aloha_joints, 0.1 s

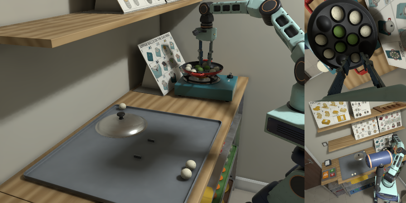R joints 30 58 54 53 -44 85 -95, 667 -104 153, 0 0 -100, 97 25 0, 38. Torso joints 353. Base. Camera -445 1084 595, 74 -55 -39, -60 -80 -2
[0.532, 1.021, 0.935, 0.918, -0.761, 1.489, -1.663, 0.28, 0.353, 0.000, 0.000, 0.000]

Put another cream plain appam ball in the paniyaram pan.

[0.532, 1.020, 0.936, 0.919, -0.760, 1.489, -1.663, 0.28, 0.353, 0.000, 0.000, 0.000]
